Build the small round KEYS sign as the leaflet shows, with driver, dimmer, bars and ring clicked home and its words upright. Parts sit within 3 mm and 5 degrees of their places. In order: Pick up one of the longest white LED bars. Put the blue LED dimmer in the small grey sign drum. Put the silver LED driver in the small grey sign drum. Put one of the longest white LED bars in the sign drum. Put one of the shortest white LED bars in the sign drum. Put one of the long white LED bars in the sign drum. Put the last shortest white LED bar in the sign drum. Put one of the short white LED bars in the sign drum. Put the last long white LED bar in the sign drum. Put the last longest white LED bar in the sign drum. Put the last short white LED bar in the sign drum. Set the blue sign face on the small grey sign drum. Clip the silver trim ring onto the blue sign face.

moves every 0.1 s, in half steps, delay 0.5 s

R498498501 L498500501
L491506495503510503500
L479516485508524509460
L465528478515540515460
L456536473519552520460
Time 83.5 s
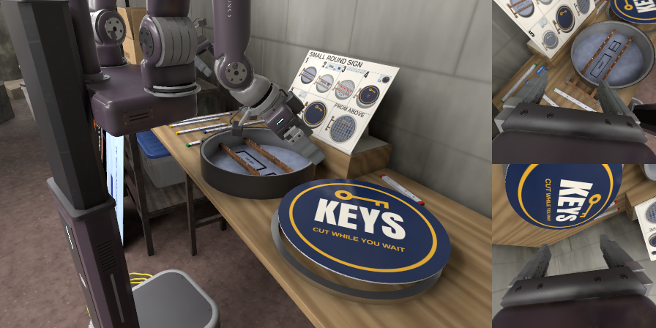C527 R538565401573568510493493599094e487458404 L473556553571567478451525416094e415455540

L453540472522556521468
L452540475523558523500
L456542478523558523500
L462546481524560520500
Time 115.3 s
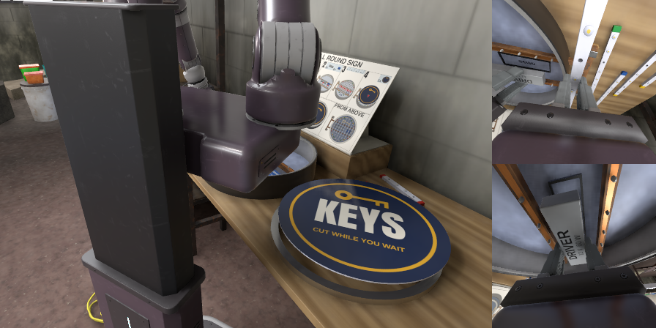C527 R506615512479591536414500449039e518502456 L469599530526595516448500586017e445488481

R500518496
R501518497
R502520499
R501528497
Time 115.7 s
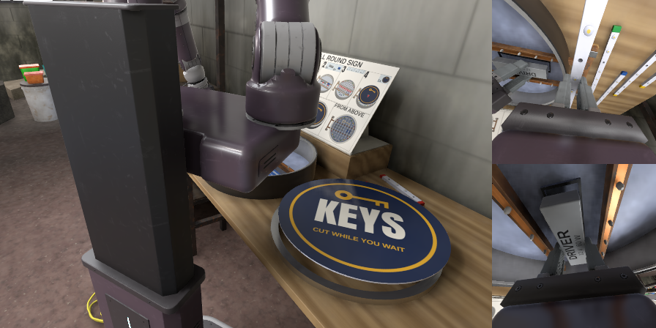C527 R505622512478591537414500449039e517509457 L469599530526595516448500586017e445488481

hold
hold
R502526499
hold
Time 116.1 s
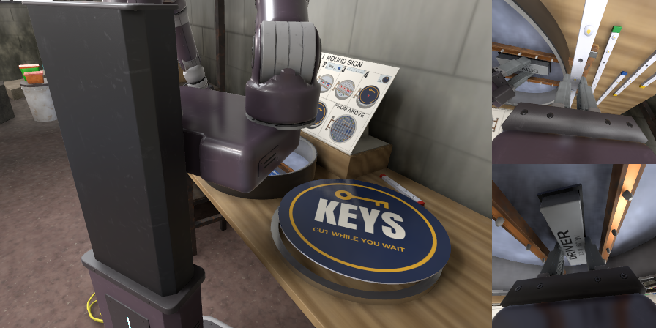C527 R505625512479591537414500449039e517512458 L469599530526595516448500586017e445488481

hold
R501512497499500498500
R501500497500500500500 L502500504
R501498497
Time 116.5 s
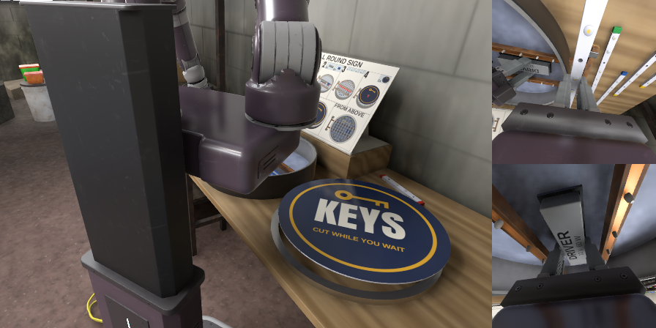C527 R505625512478590538414500449039e517513457 L469599529526595516448500586017e445488481

R501498497502500499510
hold
hold
hold
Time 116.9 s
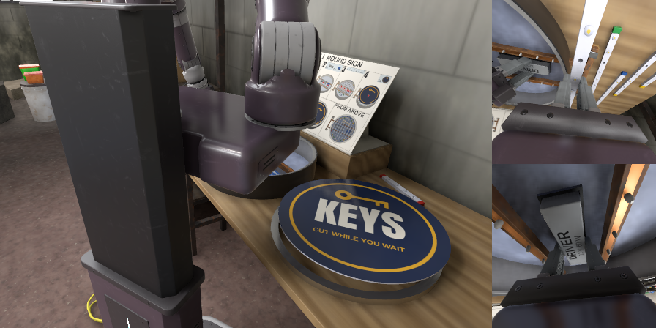C527 R505625512478590538414500449039e517513457 L469599530526595516448500586017e445488481

R501494497
R500466496
R500434496 L503498492502500499500
R504408494 L518506471504504494500
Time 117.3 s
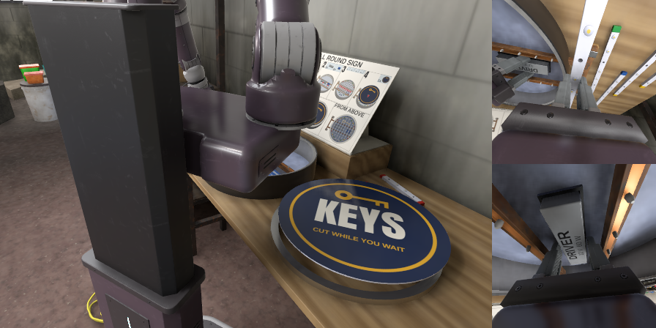C527 R505625512478590538414501449049e517513455 L469599530526595516448500586017e445488481

R514400487500498500483e502446495 L536512446506508489500e506512467
R540414470501496502500 L548510423
R567434452501494502500 L555506409
R583454441501494502500e558440484 L565502407500500500500
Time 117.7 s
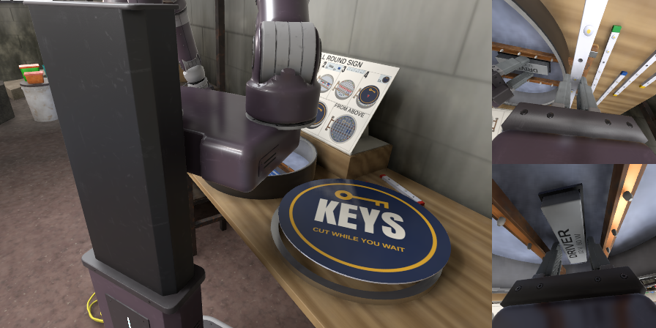C527 R505623512478590538414501449049e517511455 L469599530526595516448500586017e445488481

R587468439501494502500 L573502415498498501500
R590474440501494502500 L580502423495498504500
R592478439501494502500 L581504431493498505500
R591480438501494502500 L565512449495498504500
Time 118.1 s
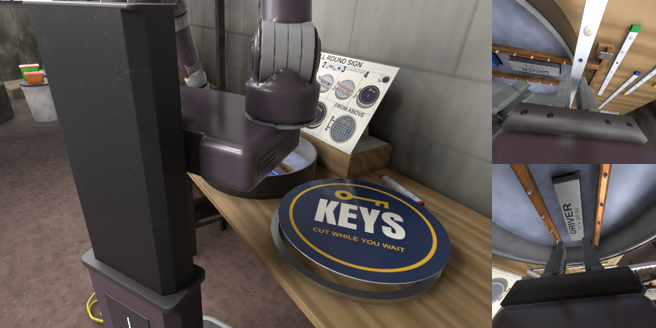C527 R508604509478589539415501448032e520494449 L475601521532593518451500587017e446489474

R591484438500494500500 L544522466
R593488439 L523518482498498501500
R593490439497498499500e534494479 Le514502507
R593496439497500497500
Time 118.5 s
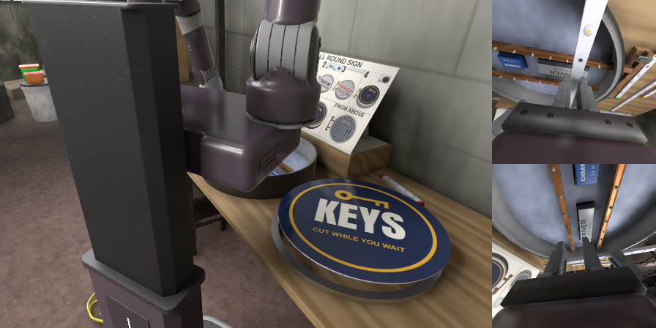C527 R526596497475588539417501444032e532484443 L489602503529594518450499587017e455486466

R596500440497500497500
R596506440497500497500
R595512442495500498500
R595518442494502496500
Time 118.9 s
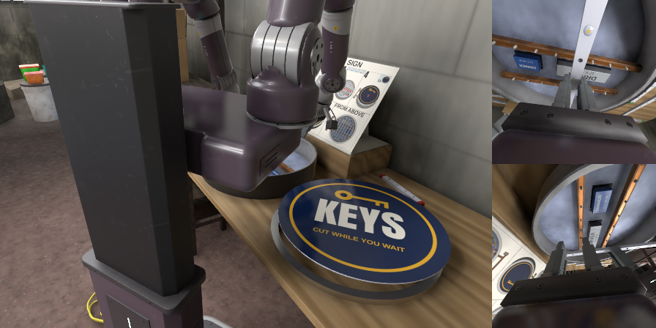C527 R546593485472588539419501441032e545481435 L500606495526595516449500586017e463488465

R598522443494504496500
R596526444493504494500
R594532445492504492500
R593538448492506492500
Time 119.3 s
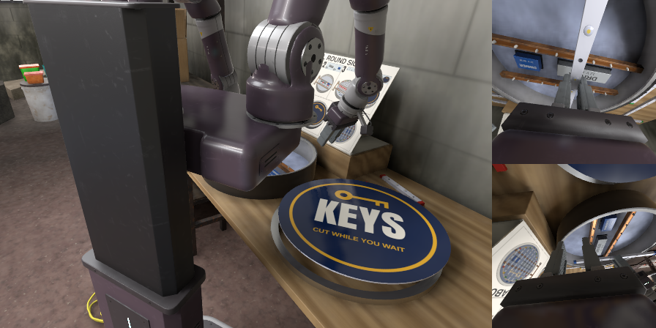C527 R566593473473589537419501441032e557481427 L500606496526595516449500586017e464488465

R591542448491508495500
R591544448491508495500 L497498499
R589544449491506493500
R577538456492506492500
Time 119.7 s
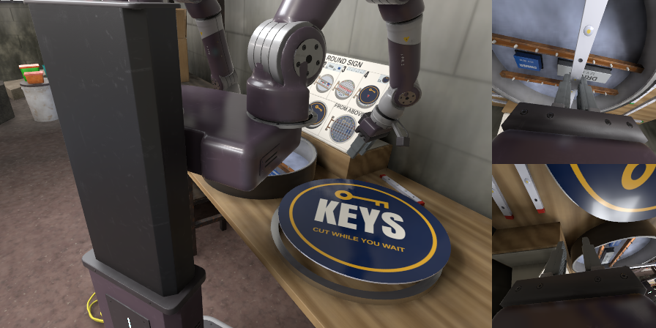C527 R589599460476591534418500443032e572489420 L500606496526595516449500586017e464488465

R559528466495506493500
R533514480
hold
hold
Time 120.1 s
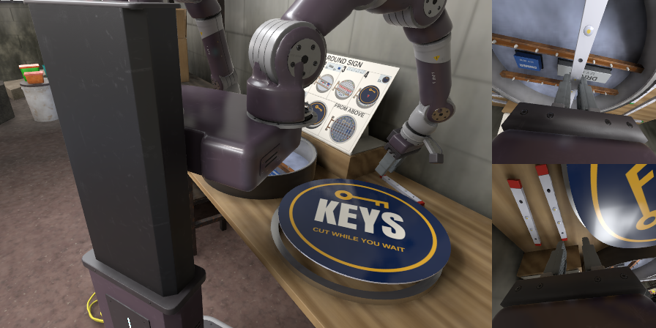C527 R608608449480593530415499447032e582500415 L500606496526595516449500586017e464488465

hold
hold
hold
R498498501 L496498500
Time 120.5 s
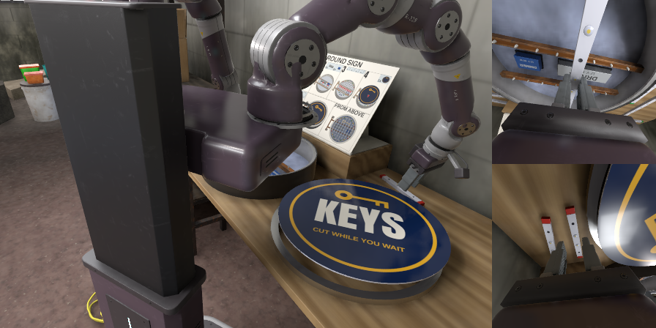C527 R619613443483595528414500449032e585506413 L500606495526595516449500586017e464488465

R496498502
L496500502
hold
L497498499
hold
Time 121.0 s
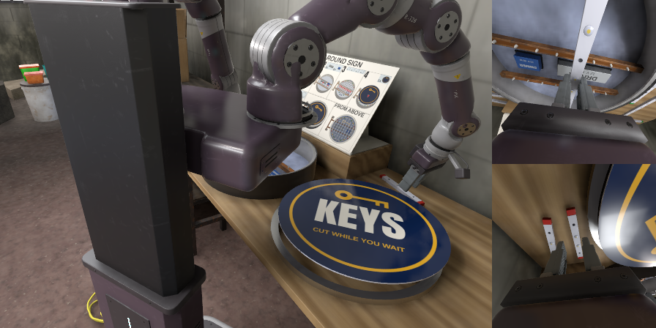C527 R619613443484595528414500449032e585506413 L500606496526595516449500586017e464488465

L509500505
L530506515502502499500
Re511492506 L542516521e519510509
R498498501 L536526519
